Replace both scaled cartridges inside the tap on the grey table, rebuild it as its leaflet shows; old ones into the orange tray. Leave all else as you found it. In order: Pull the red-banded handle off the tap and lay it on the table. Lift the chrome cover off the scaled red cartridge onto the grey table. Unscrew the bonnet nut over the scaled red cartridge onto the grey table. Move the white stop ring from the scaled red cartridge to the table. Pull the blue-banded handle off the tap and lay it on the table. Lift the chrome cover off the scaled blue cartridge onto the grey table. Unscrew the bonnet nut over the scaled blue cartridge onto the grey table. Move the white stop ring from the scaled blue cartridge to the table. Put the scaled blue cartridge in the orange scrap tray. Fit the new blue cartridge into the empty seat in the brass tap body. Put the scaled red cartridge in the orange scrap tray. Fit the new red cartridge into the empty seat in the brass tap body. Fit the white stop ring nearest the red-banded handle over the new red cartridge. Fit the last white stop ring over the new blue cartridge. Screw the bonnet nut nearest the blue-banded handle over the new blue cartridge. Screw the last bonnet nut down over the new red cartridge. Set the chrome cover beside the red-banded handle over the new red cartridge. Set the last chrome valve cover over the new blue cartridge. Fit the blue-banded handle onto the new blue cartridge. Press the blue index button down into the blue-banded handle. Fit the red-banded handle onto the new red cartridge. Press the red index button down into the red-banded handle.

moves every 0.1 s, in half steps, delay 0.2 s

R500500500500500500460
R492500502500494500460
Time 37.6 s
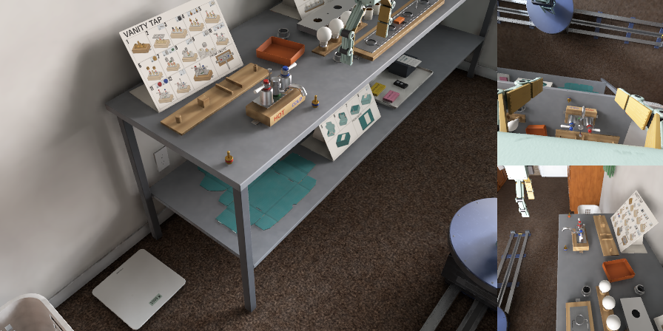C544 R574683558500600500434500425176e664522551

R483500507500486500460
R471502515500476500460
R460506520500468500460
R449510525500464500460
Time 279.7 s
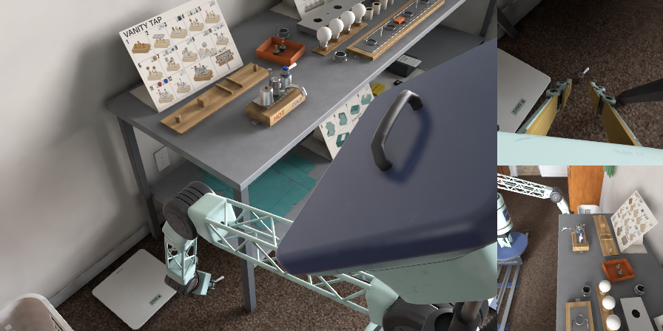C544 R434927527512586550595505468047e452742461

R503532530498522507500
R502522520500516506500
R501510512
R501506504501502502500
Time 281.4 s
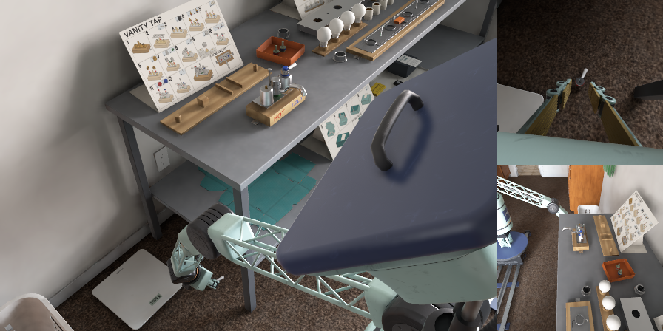C544 R436942540519588543583509446047e463764462

R503518510
hold
hold
hold
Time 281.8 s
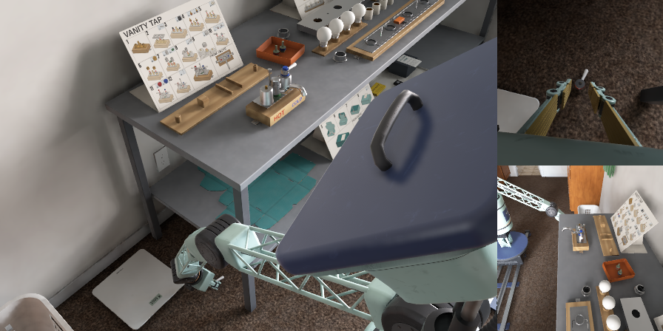C544 R437948542518588543584509446047e468774461

R500502500
R501506502
R501508504
R502510506
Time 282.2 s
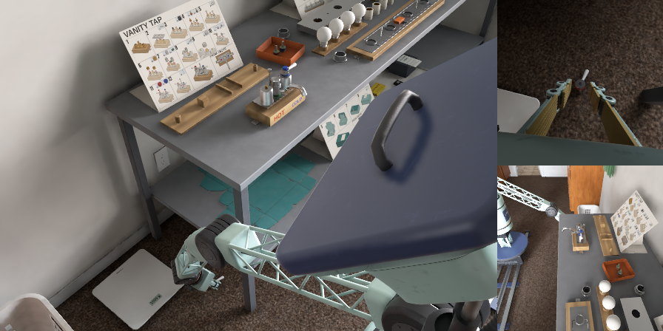C544 R437948542518588543584510446047e468774461

R500508506
R502510506
R502510506
hold
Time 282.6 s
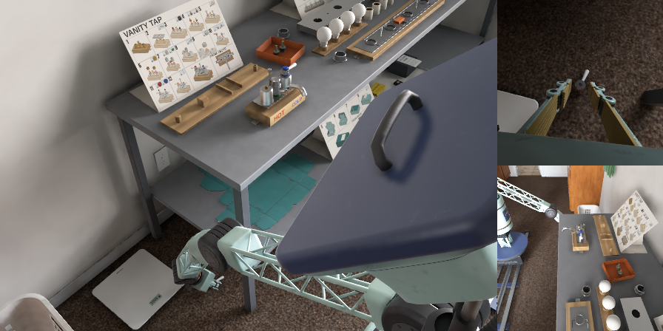C544 R438950543518588543584509446047e470777460

hold
hold
R500500500501500502475
hold
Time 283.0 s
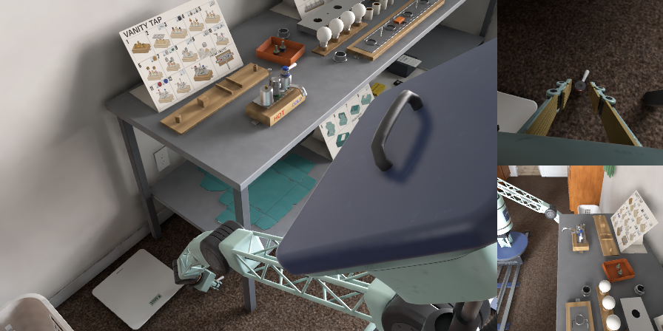C544 R438951544518588543584509446047e471779460

R500500500
hold
hold
hold
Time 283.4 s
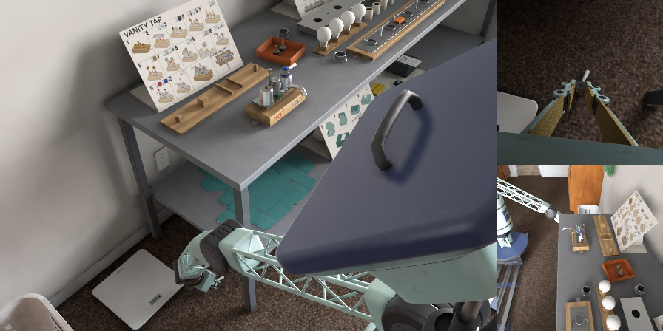C544 R438951544517588544584510446026e471779460

hold
R500500500500500500496
hold
hold
hold
hold
R500500500500500500510
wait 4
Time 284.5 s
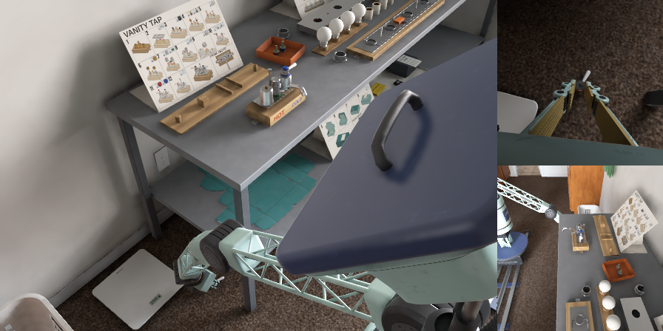C544 R438951544517588544584510446029e471779460

hold
R500502500
R501506502
R503508503
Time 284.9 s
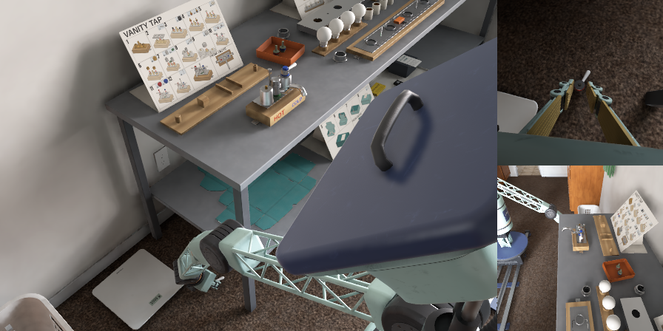C544 R438951544517588544584510446035e471779460

R501508504
R499504504
hold
hold
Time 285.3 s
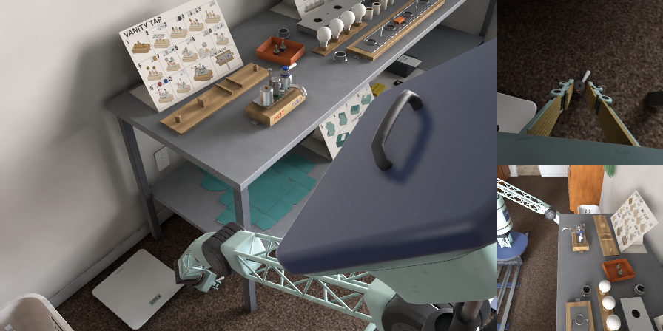C544 R438952544517588543583510446036e472781459

R500502500500500500486
hold
hold
hold
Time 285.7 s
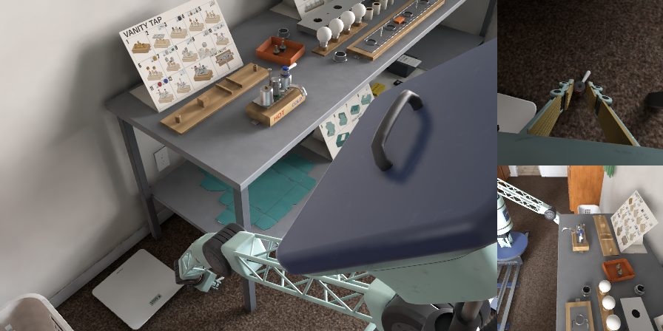C544 R438952545518588543583510446036e472782459

hold
hold
R500500500500500500493
R500500500500500500504
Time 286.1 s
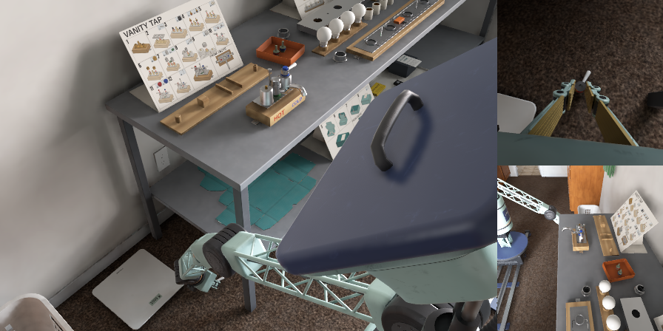C544 R438952545517588543583510446027e472782459

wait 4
R498486492
R494470485
R492456479
R493450475
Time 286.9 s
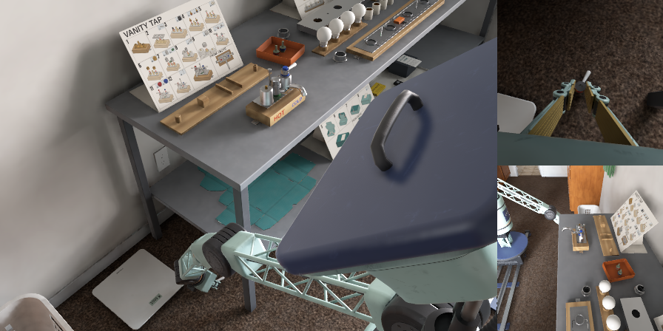C544 R438952544517588544584511446026e471780460

R489434470
R487420464
R486412460
R488412460
